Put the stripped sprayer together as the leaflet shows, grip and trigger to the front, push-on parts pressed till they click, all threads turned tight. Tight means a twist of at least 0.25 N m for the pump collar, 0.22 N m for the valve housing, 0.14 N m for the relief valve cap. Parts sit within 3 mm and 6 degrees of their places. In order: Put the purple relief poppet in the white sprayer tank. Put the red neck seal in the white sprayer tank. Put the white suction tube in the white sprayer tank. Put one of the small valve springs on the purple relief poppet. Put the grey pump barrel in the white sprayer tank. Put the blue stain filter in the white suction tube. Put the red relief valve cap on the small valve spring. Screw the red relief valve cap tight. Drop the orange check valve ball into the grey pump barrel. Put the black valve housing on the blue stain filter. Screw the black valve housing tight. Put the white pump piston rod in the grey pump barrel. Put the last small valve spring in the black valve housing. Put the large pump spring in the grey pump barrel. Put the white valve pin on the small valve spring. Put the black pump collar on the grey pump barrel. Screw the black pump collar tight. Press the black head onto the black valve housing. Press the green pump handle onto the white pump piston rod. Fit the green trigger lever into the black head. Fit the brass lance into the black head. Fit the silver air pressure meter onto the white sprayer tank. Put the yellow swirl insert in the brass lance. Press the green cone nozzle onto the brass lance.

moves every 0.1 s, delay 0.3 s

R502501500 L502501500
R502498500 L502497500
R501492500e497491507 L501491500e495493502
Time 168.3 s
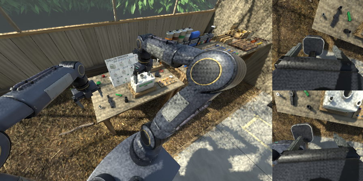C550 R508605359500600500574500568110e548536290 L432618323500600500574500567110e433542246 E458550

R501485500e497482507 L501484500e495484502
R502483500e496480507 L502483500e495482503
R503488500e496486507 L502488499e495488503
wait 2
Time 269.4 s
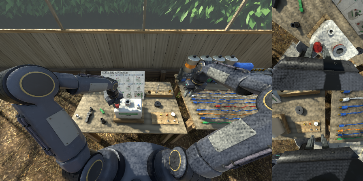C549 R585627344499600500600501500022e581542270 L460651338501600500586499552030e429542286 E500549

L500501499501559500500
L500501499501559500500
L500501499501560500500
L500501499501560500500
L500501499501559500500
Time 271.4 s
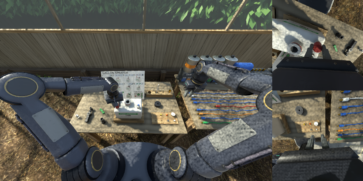C549 R585627344499600500600501500022e581542270 L460651338500600500403500475030e409554293 E500549

L500500500500487500500
L499500500500465500500
L500499499500448500500
L500499499500443499500
L500499499500442499500
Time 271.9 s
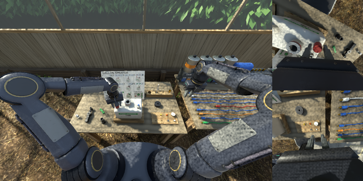C549 R585627344499600500600501500022e581542270 L460652338500600500408500462041e410554292 E500549

L499499499500440500500
L500499499499441500500
L500500499499441500500
L500499499500441500500
L499499499500441500500
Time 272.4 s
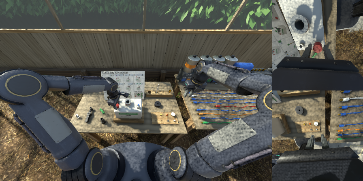C549 R585627344499600500600501500022e581542270 L460652338500600500486501401041e416549290 E500549

L499499499500441500500
L500500500500441500500e508496499
L500500499500441500500
L499500499500441499500
L500499499500442499500
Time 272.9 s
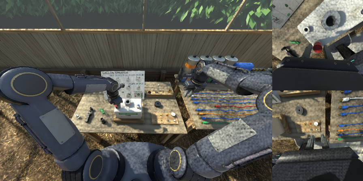C549 R585627344499600500600501500022e581542270 L460652338500600500581500441041e422545288 E500549

L500499499500442500500
L500499499500441500500
L500499499500442500500
L499499499500441499500
L499499499500441499500
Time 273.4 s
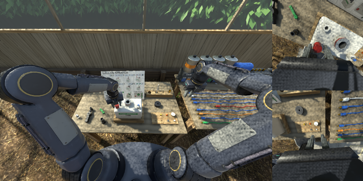C549 R585627344499600500600501500022e581542270 L460652338500600500591500542041e428543287 E500549

L499500499500442500500
L500500499500443500500
L500499499500455500460
L500499499500477500500
hold
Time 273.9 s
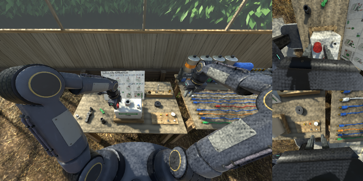C549 R585627344499600500600501500022e581542270 L460652338500600500506500600041e435541285 E500549

L499500499
hold
L499500499500500500500
L499500499500513500500
L499500499500535500500
L499501499500553500500
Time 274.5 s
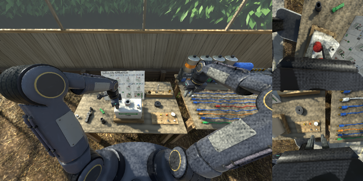C549 R585627344499600500600501500022e581542270 L460652338500600500475500597030e438540284 E500549

L499501499500558500500
L499501499500558500500
L499501499500558500500e484506505
L499501499501558500500
L499501500501558500500
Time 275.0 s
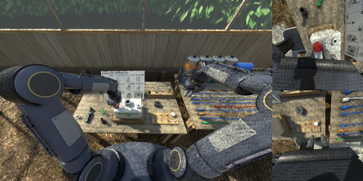C549 R585627344499600500600501500022e581542270 L460652338500600500540500592030e433541285 E500549

L499501500501559500500
L500501500501559500500
L500501500501560500500
L500501500501559500500
L500501500501558500500
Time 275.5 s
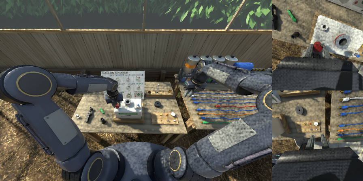C549 R585627344499600500600501500022e581542270 L460652338500600500599500510030e426543287 E500549

L500501500501558500500
L500501499501558500500
L500501499501559500500
L500501499501560500500
L500501499501558500500e486509505
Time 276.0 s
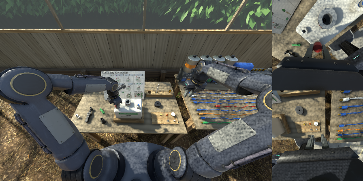C549 R585627344499600500600501500022e581542270 L460652338500600500556499417030e420546289 E500549

L500501499501558499500
L500501499501559499500
L500501499501558500500
L500501499501559499500
L500501499501546499500
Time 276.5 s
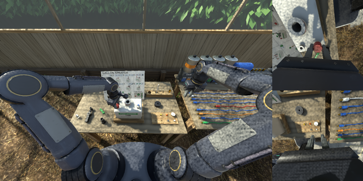C549 R585627344499600500600501500022e581542270 L460652338500600500454500411030e414551291 E500549

L500501499501523499500
hold
hold
L500500498500500499511
hold
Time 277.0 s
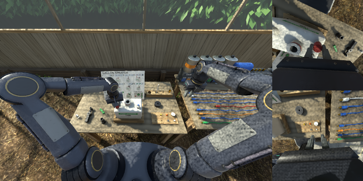C549 R585627344499600500600501500022e581542270 L460652338500600500403500475030e409554293 E500549

hold
hold
hold
L500500500501499500500
L500500500501495500500
L500499499500476500500
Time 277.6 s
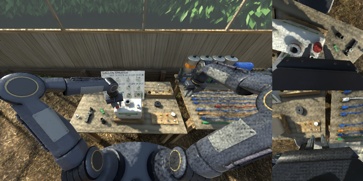C549 R585627344499600500600501500022e581542270 L460652338500600500403500476041e409554293 E500549

L500499499500455500500
L500499499500444500500
L500499499500442499500
L500499499500442499500e509494498
L499499499500441500500
